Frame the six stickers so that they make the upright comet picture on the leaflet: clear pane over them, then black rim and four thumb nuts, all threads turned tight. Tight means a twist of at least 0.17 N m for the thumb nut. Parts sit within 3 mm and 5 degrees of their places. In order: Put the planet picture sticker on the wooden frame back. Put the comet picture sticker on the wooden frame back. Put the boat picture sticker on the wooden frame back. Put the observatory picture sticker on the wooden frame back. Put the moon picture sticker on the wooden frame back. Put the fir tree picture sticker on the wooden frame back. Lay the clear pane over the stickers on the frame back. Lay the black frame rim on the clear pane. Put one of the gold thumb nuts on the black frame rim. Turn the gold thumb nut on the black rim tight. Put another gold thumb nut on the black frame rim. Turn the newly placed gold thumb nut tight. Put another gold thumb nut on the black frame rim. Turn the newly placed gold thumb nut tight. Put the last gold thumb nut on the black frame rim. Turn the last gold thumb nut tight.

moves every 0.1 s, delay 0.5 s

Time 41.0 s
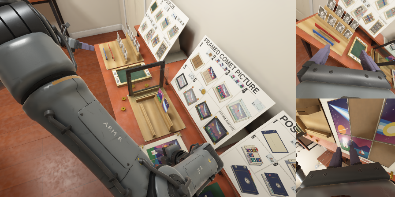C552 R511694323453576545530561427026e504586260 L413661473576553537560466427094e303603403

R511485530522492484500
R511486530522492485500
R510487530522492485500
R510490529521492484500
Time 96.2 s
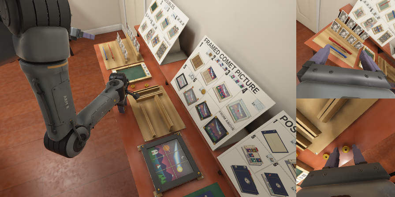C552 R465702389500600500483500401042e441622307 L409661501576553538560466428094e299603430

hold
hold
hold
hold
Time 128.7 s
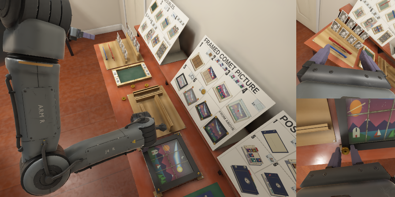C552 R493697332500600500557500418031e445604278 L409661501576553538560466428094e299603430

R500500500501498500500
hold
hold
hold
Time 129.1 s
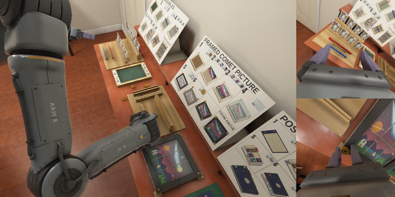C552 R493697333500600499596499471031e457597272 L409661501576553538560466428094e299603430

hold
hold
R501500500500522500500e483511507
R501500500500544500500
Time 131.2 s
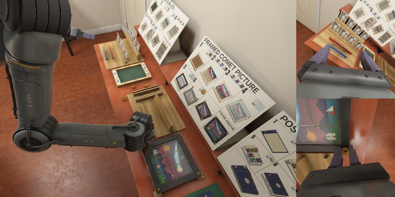C552 R493697332500600500414500450023e418619310 L409661501576553538560466428094e299603430

hold
R501500500500492500500
R501500500500482500500
R500500499500469500500e513495477
R500500499500458500500
R500500500500454500500
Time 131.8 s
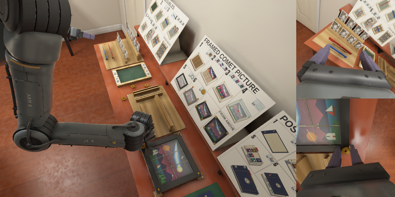C552 R493697333500600500413500450031e418619311 L409661501576553538560466428094e299603430

R500499500500453501500e525487466
R500500500501452501500
R500500500501452500500e526484470
R500500499500453500500
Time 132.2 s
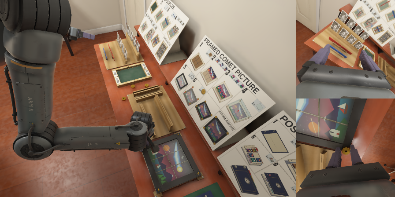C552 R493697333500600500444500417031e424616300 L409661501576553538560466428094e299603430

R499500500500453500500e528483477
R500500501500452500500
R500500501501452500500e530482482
R501499500501453501500
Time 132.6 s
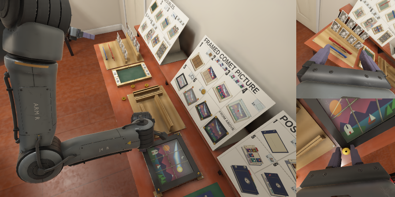C552 R494697332500600500515500401031e436610285 L409661501576553538560466428094e299603430

R500499500500456500486e528483488
R500500500500472500500
R499501500500490500500
R500500500
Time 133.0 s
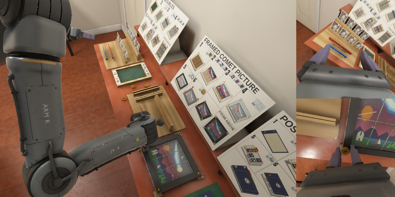C552 R493697333500600500577500437031e449602276 L409661501576553538560466428094e299603430

hold
hold
hold
R501499500500500500493
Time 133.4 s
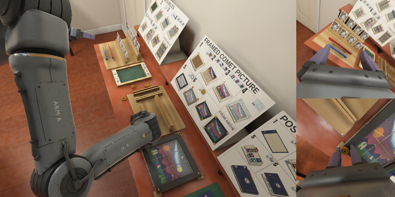C552 R493697333500600500597500475024e457597272 L409661501576553538560466428094e299603430

R501499500500500500504
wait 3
R501499500500519500500
R501500500500539500500e474515510
R501500500500545500500
R501500500500545500500e470518516
R501500500500545500500
R501500500500545500500e471517520
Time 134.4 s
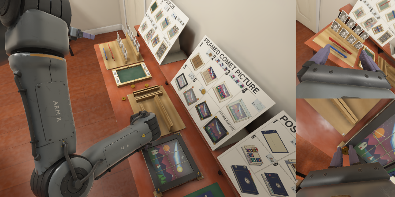C552 R493697333500600499596500472023e455598273 L409661501576553538560466428094e299603430

R500500501500545499500
R500500501500545499500e472516526
R500500501500544500500
R500500501500541500510
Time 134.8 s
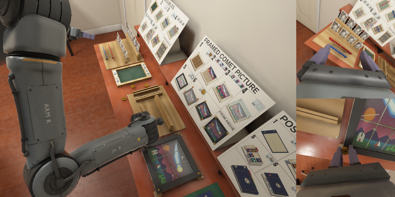C552 R493697332500600500556500417023e442606280 L409661501576553538560466428094e299603430

R500500500500526500508e485508520
R501500500500510500500
hold
R500500500
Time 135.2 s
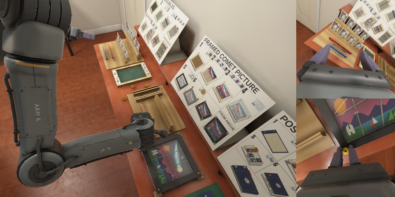C552 R493697332500600500499500400023e433611288 L409662501576553538560466428094e299603430

hold
hold
hold
hold
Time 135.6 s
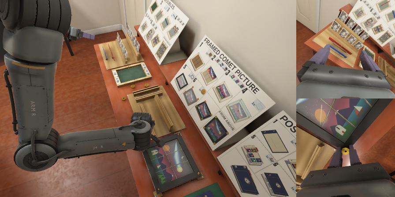C552 R493697333500600500459500409032e427615296 L409661501575553538560466428094e299603430

R500499500500492500500
R500499500500482500500
R500499499500470500500
R500500500501459500500e522486473
R500500500501454500500
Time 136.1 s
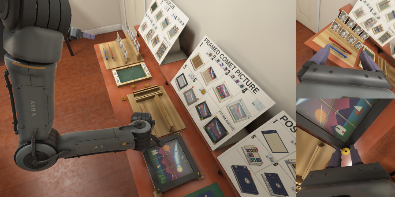C552 R493697333500600500459500409031e427615296 L409661501576553538560466428094e299603430

R500500500500454500500e527484475
R500500500500454500500
R500500501500454500500e528483481
R500499500500454500500
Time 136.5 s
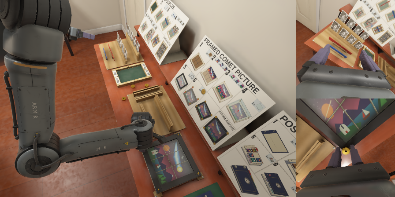C552 R493697333500600499485499401031e431613290 L409661501576553538560466428094e299603430

R500499500501457501486e527483486
R501500499501474500500
R500500500500491500500
hold
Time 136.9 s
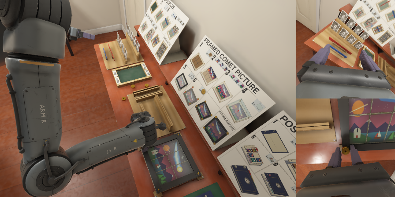C552 R493697333500600499561499421031e446603277 L409661501576553538560466428094e299603430

R501500500500500500500
hold
R501500500500500500493
R501500500500500500504
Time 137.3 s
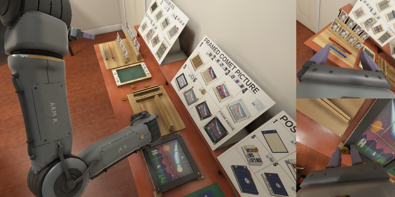C552 R493697332500600500592500460023e454599273 L409661501576553538560466428094e299603430

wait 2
R501500500500515500500
R501500500500530500500e480512509
R500500500500534500500
R500500500500531500500
R500500500500519500500
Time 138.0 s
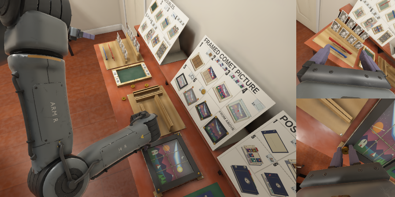C552 R493697332500600500592500461022e454599273 L409661501576553538560466428094e299603430

R500500500500507500500
hold
hold
hold
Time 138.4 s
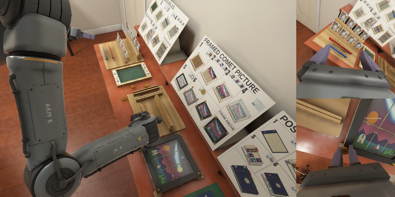C552 R493697332500600500569500427023e446603277 L409661501576553538560466428094e299603430

hold
R500500501500507500490e493504504
R500500501500514500500
R500500500500517500500
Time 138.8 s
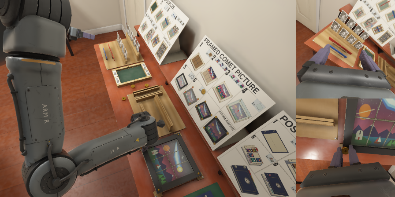C552 R493697332500600500560500420023e445604278 L409661501576553538560466428094e299603430

R500500500500518500500
R500500500500519500500e487508510
R500500500500498500500
hold
hold
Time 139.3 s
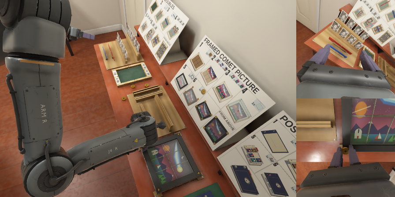C552 R493697332500600500546500411023e442606280 L409661501576553538560466428094e299603430

hold
hold
R500500500500510500500
R500500500500522500500
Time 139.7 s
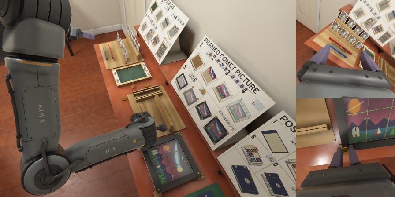C552 R493697332500600500541500409022e441607281 L409661501576553538560466428094e299603430

R500500500500527500500
R500500500500528500500e482510517
R500500500500529500500
R500500500500526500510
R500500500500516500507
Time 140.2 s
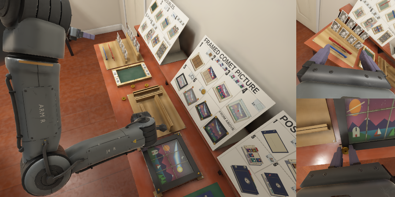C552 R493697332500600500531500405022e439608283 L409661501576553538560466428094e299603430

hold
hold
hold
hold
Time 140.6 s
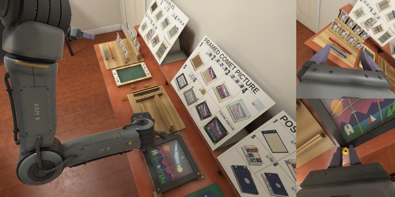C552 R493697332500600500490500400024e432612289 L409661501576553538560466428094e299603430

hold
R500496500500499500500
R499492503500498500511
R496489512500495500500e499504507
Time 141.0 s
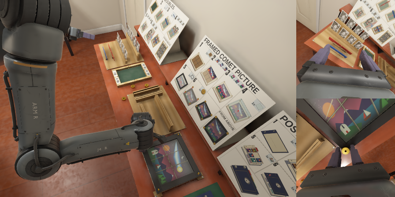C552 R493697332500600500481500402031e431612290 L409661501576553538560466428094e299603430

R491488523500493500500e499507511
R486493535500492500500e500509514
R484498543500492500500e501511518
R482500548500491500500e501511520
R481500549500491500500
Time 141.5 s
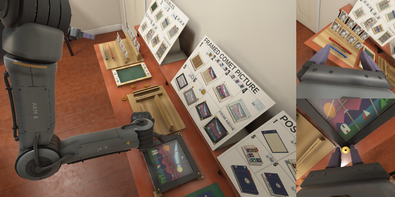C552 R493694333500600500483500401031e431613291 L409661501576553538560466428094e299603430

R481500549500492500500
R481500550500492500500e501510523
R481500550500491500500e503509523
R480500549501491500500e512508521
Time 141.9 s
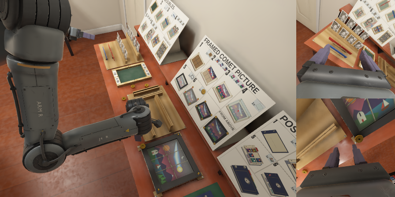C552 R487692350500600500496500400042e431617299 L409661501576553538560466428094e299603430

R482500548501492500500e517509522
R482500547500492500500e517508525
R482501546500491500500
R483504542501491500500
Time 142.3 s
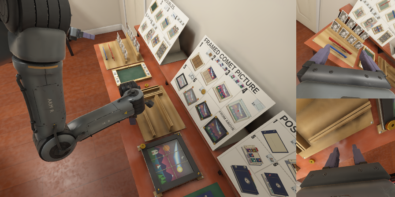C552 R478692372500600500509500400042e433622308 L409661501576553538560466428094e299603430

R488509532501492500500
R492513522500493501500
R495512512500495501500
R497508506500496500500
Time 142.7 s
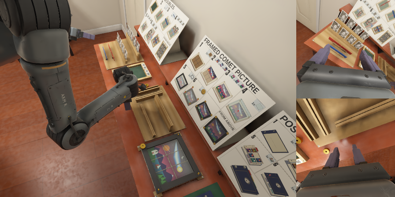C552 R469692393500600500522500402042e441625319 L409661501576553538560466428094e299603430

R500504501
hold
hold
hold
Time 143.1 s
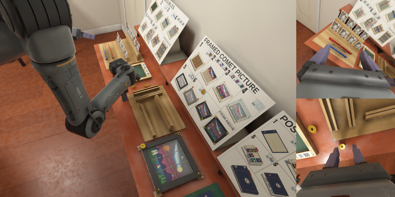C552 R464696406500600500534500406042e451626326 L409661501576553538560466428094e299603430

R500507501
R500513502
R501513502501501500500
R500509501
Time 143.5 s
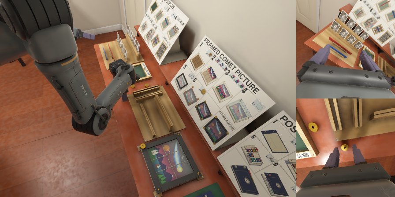C552 R464698407500600500536499407042e453626326 L409661501576553538560466428094e299603430

R500505500
hold
hold
R500500500500500500474
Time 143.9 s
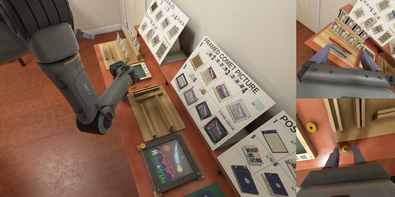C552 R464702408500600500535500406042e458626326 L409661501576553538560466428094e299603430

hold
hold
hold
hold
hold
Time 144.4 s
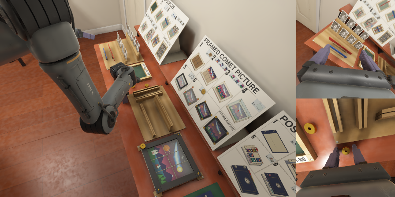C552 R464703407500600500535500406042e459625326 L409661501576553538560466428094e299603430

R500499500
R500495500
R500490499500499500500
R501482496
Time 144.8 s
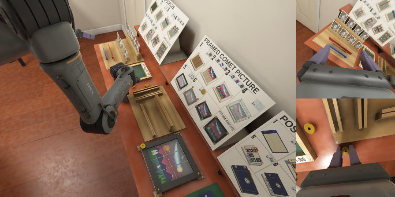C552 R464703407500600500535500406024e459625326 L409661501576553538560466428094e299603430

R503476491500499500500
R506477480500498500500
R510483469499498500500
R514491460499498500500
R516497454e476493474
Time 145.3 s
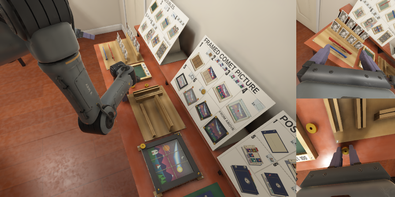C552 R464700407500600501536501407024e455626325 L409661501576553538560466428094e299603430

R517500451499498500500e478490469
R516500450e480489471
R517500450500498500500e482489475
R519500448e482490479
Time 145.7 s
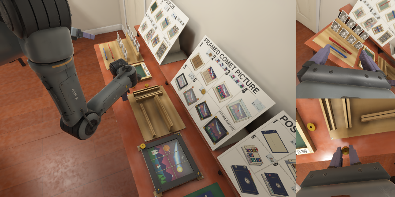C552 R468691397500600501538501408024e440626320 L409661501576553538560466428094e299603430

R518500448500498499500e487490482
R517500448e495490480
R518500449500498500500e506488473
R518500450499498500500
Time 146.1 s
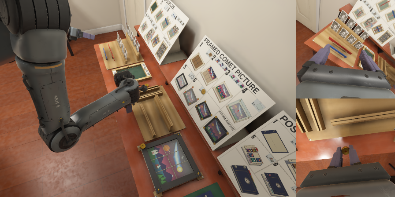C552 R474691378499600500540501408024e432622311 L409661501576553538560466428094e299603430

R517500450499498500500
R516500450e514477461
R517500450500499500500
R519499448500498500500
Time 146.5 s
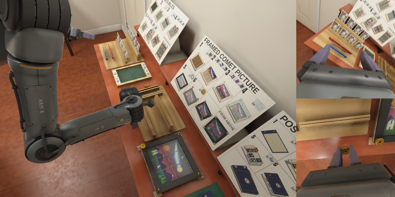C552 R483691352500600501543501410024e428616298 L409661501576553538560466428094e299603430

R518500449
R517500448500498500500e503484482
R517500449e503486486
R517500451500498499500e506486487
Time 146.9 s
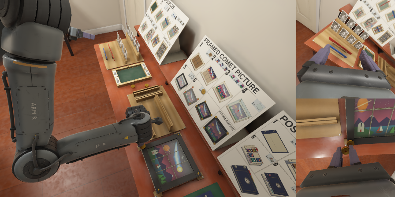C552 R491691330500600500546500411024e433607282 L409661501576553538560466428094e299603430

R516500455e507488488
R513501461500499500500e507492492
R509502474499499500500e505497498
R504502487e501502502
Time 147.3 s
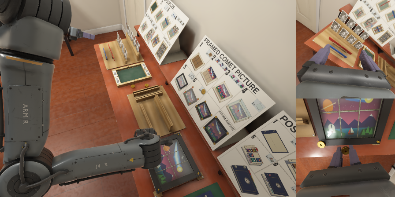C552 R499691307499600500549501413024e436600274 L409661501576553538560466428094e299603430

R501502495
R500501499500500500500
hold
hold
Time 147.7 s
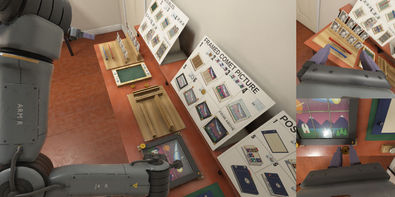C552 R506691288500600501550501414024e439596271 L409661501576553538560466428094e299603430

hold
hold
R504501501
R507503503
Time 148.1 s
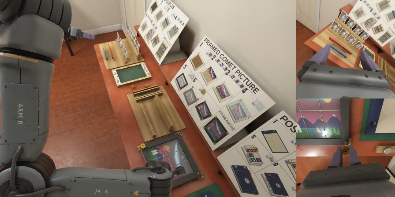C552 R506692286500600500551500414024e438596271 L409661501576553538560466428094e299603430

R508503503
R506503502
R503503501
R501503501
R501502501
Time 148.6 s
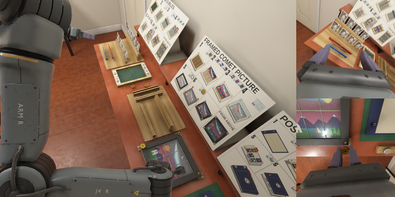C552 R507692286500600500551500414024e440597271 L409661501576553538560466428094e299603430

R500502501
R500502500
R500503500
R500503500
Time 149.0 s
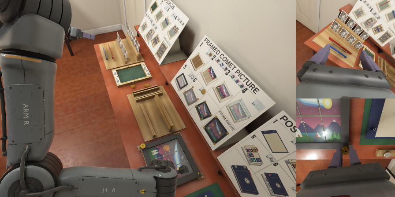C552 R510694287500600500551500414024e442598272 L409661501576553538560466428094e299603430

R500502500
hold
hold
R500502500
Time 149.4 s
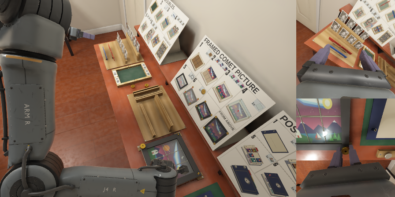C552 R510695287500600500551500414024e442598272 L409661501576553538560466428094e299603430

R500504500500503500500
R500503500500521500500e494511511
R500501500500541500500
R500501500500550500500
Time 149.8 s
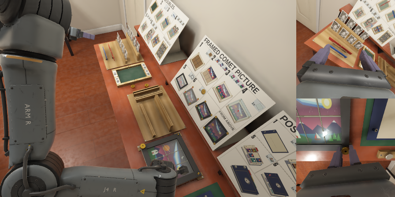C552 R510695288500600500551500414024e442598272 L409661501576553538560466428094e299603430

R500501500500551500500e490520523
R500501500500551500500
R500501501500551500500e493519525
R500501501500551499500
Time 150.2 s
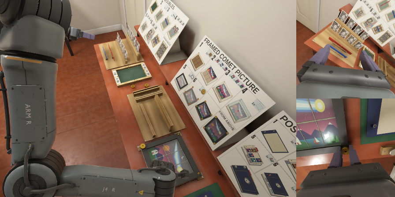C552 R510696287500600500521500402024e440602276 L409661501576553538560466428094e299603430

R500501501500551500500e496518527
R500501501500551500500
R500501501500551500500e500516529
R500501501501551500500
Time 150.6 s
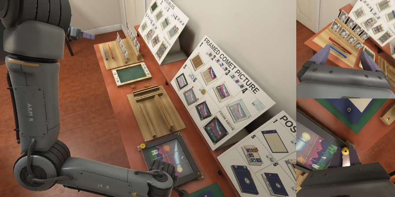C552 R510696287500600500455500411024e438609284 L409661501576553538560466428094e299603430

R501501501501551499500e503514532
R501501501500551500500
R501501501500551500500e505512535
R501501501500551499500
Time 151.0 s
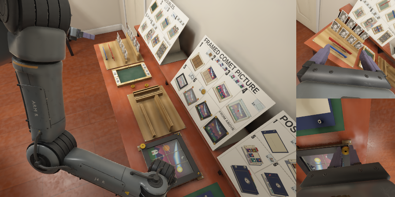C552 R510696287500600499402500478024e436618298 L409661501576553538560466428094e299603430

R501501501500551499500
R501501501500551500500
R501501501500551500500
R501501501500551499500
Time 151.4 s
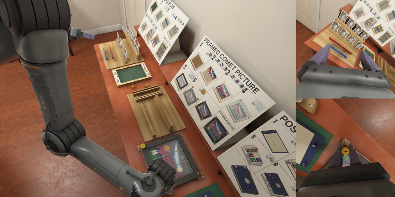C552 R510697287500600500415500553024e438624313 L409661501576553538560466428094e299603430

R501501501500551499500
R500501501501551499500
R500501501501551499500
R500501501500551500500
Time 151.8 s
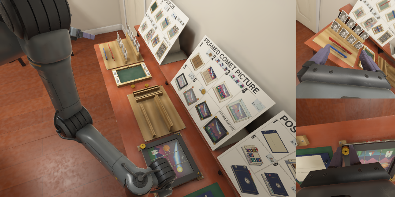C552 R510697287500600499476501597024e439626326 L409661501576553538560466428094e299603430

R500501501500551500500
R500501500501551500500
R500501500501548500510
R500501500500530500507
